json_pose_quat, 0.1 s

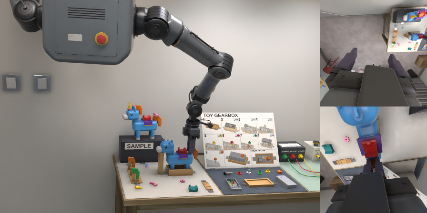R 360 -441 124, 0 0 -100, 97 24 0, 12. L 320 108 591, 0 0 -100, 0 -100 0, 94. Base. Camera -1589 -297 838, 97 1 -25, 3 -100 6
{"right": {"position": [0.360, -0.441, 0.124], "rotation": [0.001, -0.615, -0.788, -0.002], "gripper": 0.012}, "left": {"position": [0.320, 0.108, 0.591], "rotation": [0.000, -1.000, 0.000, 0.000], "gripper": 0.094}, "base": [0.000, 0.000, 0.000]}

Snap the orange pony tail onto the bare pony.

{"right": {"position": [0.358, -0.440, 0.119], "gripper": 0.000}}
